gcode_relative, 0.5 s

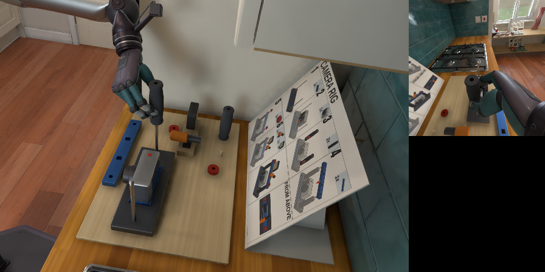R 500 263 180, 65 -5 -76, -5 -100 2, 23, tips 15 28 124, 24 66 125, 7 66 125, -10 43 56, -22 41 51. Camera 753 -267 643, -18 72 -68, 94 33 10

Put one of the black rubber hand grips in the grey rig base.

G91 G1 X-0.3 Y0.6 Z-57.1 A0.0 B0.0 C0.0 S7.9
